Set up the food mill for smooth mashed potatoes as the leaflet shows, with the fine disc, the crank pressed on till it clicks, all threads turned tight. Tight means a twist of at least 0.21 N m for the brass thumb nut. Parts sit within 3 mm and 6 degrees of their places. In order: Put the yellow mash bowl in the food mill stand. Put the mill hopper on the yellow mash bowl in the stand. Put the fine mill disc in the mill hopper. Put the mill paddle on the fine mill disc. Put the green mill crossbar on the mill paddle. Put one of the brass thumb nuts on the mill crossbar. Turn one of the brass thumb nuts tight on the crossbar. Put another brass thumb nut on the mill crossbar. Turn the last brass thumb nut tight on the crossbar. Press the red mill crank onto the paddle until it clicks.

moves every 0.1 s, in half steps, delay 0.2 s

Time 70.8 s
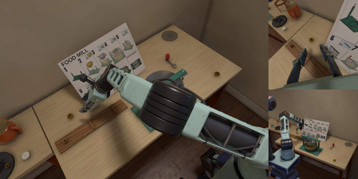C555 R418684355433574505506499600053e506582292

R434554491501516518500e472562491
R465550497502512514500
R487538498503508510500
R497522500
R500508500502502501500
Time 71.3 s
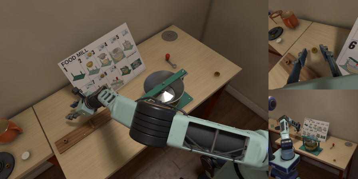C555 R403696353424564514519500598053e500596290

hold
hold
R490516503
R482530504
R479536505
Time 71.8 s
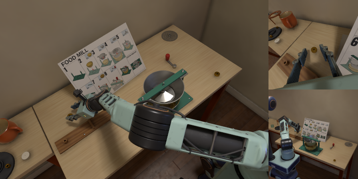C555 R402698353424563515520500598053e499598290

R480530503
R483526503
R485524504
R492516501
hold
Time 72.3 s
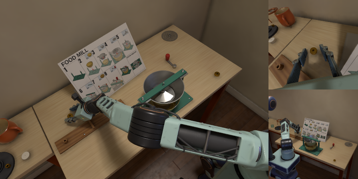C555 R397706354424564515520500598053e498607293

hold
R500500500500500500460
R500500500498500499460
R500500500500500500460
R500498500500500500460
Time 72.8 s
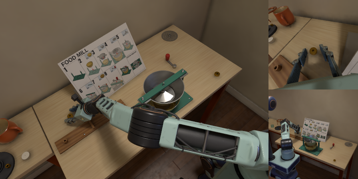C555 R397707354424564515520500598045e498607294

R500500500500500500467
hold
R500498500
R500490500
R500478500
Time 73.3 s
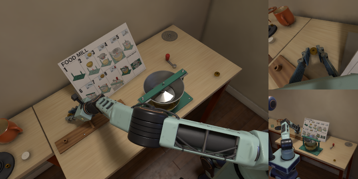C555 R397707354424564515520500598028e498607294

R500466500e503478492
R500458500
R501464498
R500474500
R500488500
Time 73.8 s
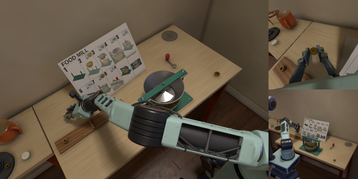C555 R397698354424564515520500598028e499601292

hold
hold
hold
R516494499
R534484498500498500500
R557472497500496500500
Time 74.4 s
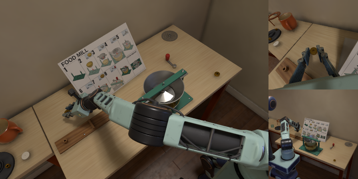C555 R397697354424564515520500598028e500598292

R574466500500494500500e519444484
R590460499498494499500e525436483
R597456497498494499500
R600456496498494499500
R600456496500492497500
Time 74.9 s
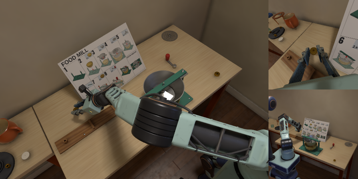C555 R416688354423563512516500599028e505583288

R601456495500492497500
R600454496498492499500e542442501
R600456496498492499500
R600456496498492499500
R598456498500494500500
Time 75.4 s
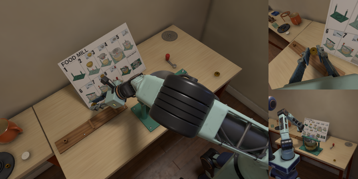C555 R443675353423563508510500599028e516566288

R598456498500494500500e552450506
R600456496498492499500e555452506
R600456496498492499500
R600456499498492499500
R598456498498492499500
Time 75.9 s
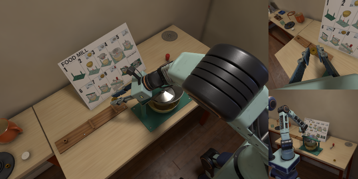C555 R470663351423563504505500600028e532552289

R591460497498494499500
R580468496500494500500e552472501
R554492500
R529512501
R512516501500498497500
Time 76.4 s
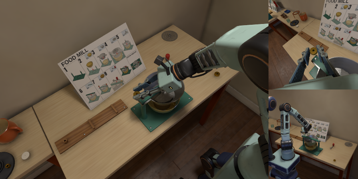C555 R493652350422563500500500600028e546544291

hold
hold
hold
R499506502
R498512499
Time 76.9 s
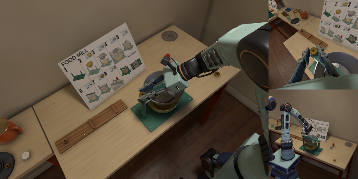C555 R496655350423564499498500600028e545544292

R498516499
R500514500
R502514501
R500514500
R500510500
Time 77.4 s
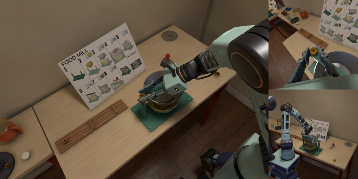C555 R496658350423564499499500600028e542547294

hold
R499502502498500499500
hold
hold
R499502502498500499526
hold
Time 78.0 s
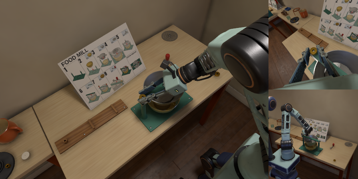C555 R496659350423564499498500600028e541547295

hold
hold
hold
hold
R500500500500498500500
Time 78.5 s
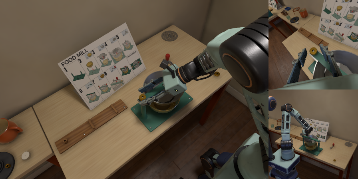C555 R495660350423564498498501600054e540548295

R499498502504486495500
R498498503505470489500
R496496505507450480500e471524519
R497496508509432474500
R497496508514416471500
R496496505520408470500e450544518
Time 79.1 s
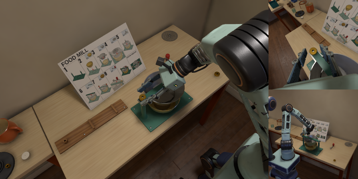C555 R495659351433572481470498595054e535552299

R494496501527406473500
R493496500531406478500
R496494499533408485500e473516473
R496496499534406490500
R496496495537406497500
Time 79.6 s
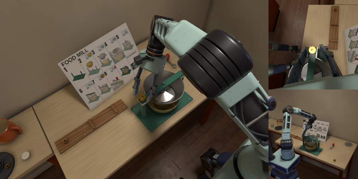C555 R494658352477589461412498547054e526559300

R499496494536406502500
R499496494531406508500e525468446
R498498496525404511500
R500498497517404510500
R501500498513400509500
